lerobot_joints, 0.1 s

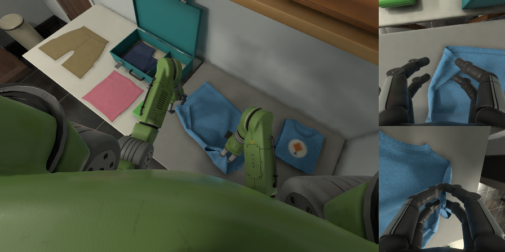R joints -12 -66 77 93 122 157 -27, 235 -125 898, -24 10 -96, -87 41 26, 0, tips 19 -1 147, 18 8 147, -18 9 147, -18 -8 148. L joints -7 -34 81 55 135 127 -71, 436 154 877, 0 0 -100, 85 -53 0, 46, tips 18 31 147, 18 -31 147, -18 -31 147, -18 31 147. Torso joints 744. Base. Camera 85 11 1564, 34 7 -94, 20 -98 0
{"right_j1.pos": -12.0, "right_j2.pos": -65.5, "right_j3.pos": 76.8, "right_j4.pos": 92.6, "right_j5.pos": 122.1, "right_j6.pos": 156.8, "right_j7.pos": -27.5, "right_grip.pos": 0, "right_thumb_x.pos": 19.2, "right_thumb_y.pos": -0.9, "right_thumb_z.pos": 146.7, "right_index_x.pos": 18.4, "right_index_y.pos": 8.1, "right_index_z.pos": 147.3, "right_middle_x.pos": -18.4, "right_middle_y.pos": 9.2, "right_middle_z.pos": 147.5, "right_ring_x.pos": -18.4, "right_ring_y.pos": -8.1, "right_ring_z.pos": 148.5, "left_j1.pos": -7.0, "left_j2.pos": -34.2, "left_j3.pos": 80.6, "left_j4.pos": 55.5, "left_j5.pos": 134.5, "left_j6.pos": 127.5, "left_j7.pos": -70.6, "left_grip.pos": 36, "left_thumb_x.pos": 18.2, "left_thumb_y.pos": 31.3, "left_thumb_z.pos": 146.7, "left_index_x.pos": 18.4, "left_index_y.pos": -30.7, "left_index_z.pos": 146.5, "left_middle_x.pos": -18.4, "left_middle_y.pos": -31.3, "left_middle_z.pos": 146.8, "left_ring_x.pos": -18.4, "left_ring_y.pos": 30.7, "left_ring_z.pos": 146.8, "t1.pos": 743.9, "forward.pos": 0.0, "left.pos": 0.0, "turn_left.pos": 0.0}

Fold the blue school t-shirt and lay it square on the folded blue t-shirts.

{"right_j1.pos": -6.8, "right_j2.pos": -63.9, "right_j3.pos": 84.1, "right_j4.pos": 80.4, "right_j5.pos": 120.4, "right_j6.pos": 159.1, "right_j7.pos": -35.9, "right_grip.pos": 0, "right_thumb_x.pos": 18.8, "right_thumb_y.pos": 24.8, "right_thumb_z.pos": 129.9, "right_index_x.pos": 18.4, "right_index_y.pos": -29.7, "right_index_z.pos": 121.4, "right_middle_x.pos": -18.4, "right_middle_y.pos": -29.9, "right_middle_z.pos": 121.2, "right_ring_x.pos": -18.4, "right_ring_y.pos": 32.0, "right_ring_z.pos": 120.5, "left_j1.pos": -7.0, "left_j2.pos": -34.2, "left_j3.pos": 80.6, "left_j4.pos": 55.4, "left_j5.pos": 134.5, "left_j6.pos": 127.5, "left_j7.pos": -70.7, "left_grip.pos": 37, "left_thumb_x.pos": 18.2, "left_thumb_y.pos": 31.4, "left_thumb_z.pos": 146.7, "left_index_x.pos": 18.4, "left_index_y.pos": -30.8, "left_index_z.pos": 146.5, "left_middle_x.pos": -18.4, "left_middle_y.pos": -31.4, "left_middle_z.pos": 146.7, "left_ring_x.pos": -18.4, "left_ring_y.pos": 30.7, "left_ring_z.pos": 146.7, "t1.pos": 743.9, "forward.pos": 0.0, "left.pos": -0.1, "turn_left.pos": 0.0}
